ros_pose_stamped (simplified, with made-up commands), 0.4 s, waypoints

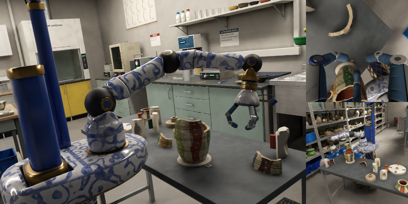R 503 -272 161, -32 -3 -95, -95 2 32, 45, tips 0 -30 133, 26 15 132, -27 15 133. Base. Camera -279 -873 499, 53 82 -20, 82 -56 -13
pose: {position: {x: 0.5033, y: -0.2717, z: 0.1615}, orientation: {x: 0.694, y: -0.702, z: -0.102, w: 0.125}}
gripper: {position: 0.0450}
thumb: {thumb_x: 0.0000, thumb_y: -0.0305, thumb_z: 0.1329}
index: {index_x: 0.0260, index_y: 0.0153, index_z: 0.1323}
middle: {middle_x: -0.0266, middle_y: 0.0155, middle_z: 0.1328}
base: {forward: 0.0000, left: 0.0000, turn_left: 0.000}

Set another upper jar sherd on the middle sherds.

pose: {position: {x: 0.5411, y: -0.3172, z: 0.0903}, orientation: {x: 0.616, y: -0.770, z: -0.111, w: 0.119}}
gripper: {position: 0.0451}
thumb: {thumb_x: 0.0000, thumb_y: -0.0310, thumb_z: 0.1327}
index: {index_x: 0.0256, index_y: 0.0151, index_z: 0.1322}
middle: {middle_x: -0.0267, middle_y: 0.0156, middle_z: 0.1327}
base: {forward: 0.0000, left: -0.0001, turn_left: 0.000}
